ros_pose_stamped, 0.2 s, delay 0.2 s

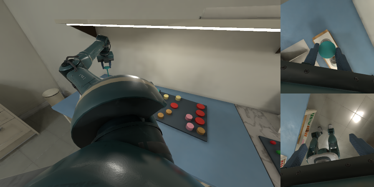R 327 -131 403, 0 0 -100, 0 -100 0, 110. L -28 843 272, -10 37 -92, 98 19 -3, 42. Base. Head 75 39. Camera 51 83 571, 20 76 -62, 97 -25 0
right_pose: {position: {x: 0.3270, y: -0.1308, z: 0.4034}, orientation: {x: -1.000, y: 0.000, z: 0.000, w: 0.001}}
right_gripper: {position: 0.1100}
left_pose: {position: {x: -0.0284, y: 0.8432, z: 0.2724}, orientation: {x: -0.627, y: -0.754, z: -0.114, w: 0.160}}
left_gripper: {position: 0.0419}
base: {forward: 0.0000, left: 0.0000, turn_left: 0.000}
head: {pan: 1.316, tilt: 0.674}

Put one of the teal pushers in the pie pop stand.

right_pose: {position: {x: 0.3271, y: -0.1306, z: 0.4034}, orientation: {x: -1.000, y: 0.000, z: 0.000, w: 0.001}}
left_pose: {position: {x: -0.0298, y: 0.8513, z: 0.2074}, orientation: {x: -0.628, y: -0.756, z: -0.110, w: 0.150}}
left_gripper: {position: 0.0354}
base: {forward: 0.0001, left: 0.0002, turn_left: 0.000}
head: {pan: 1.314, tilt: 0.674}
